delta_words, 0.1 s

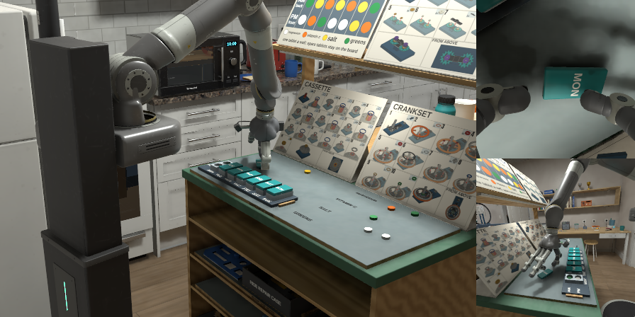R 86 658 1936, -1 97 23, -8 -23 97, 48, tips 0 -36 159, 30 125 157, 0 34 161, -30 125 157. Base. Camera 702, 0 32 95, 100 0 0

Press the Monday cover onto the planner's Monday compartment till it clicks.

R left 1 up 15 away 3 tipnear 2 cw 1 open 29t500482517i500500500m500516515r500500500 B500500500
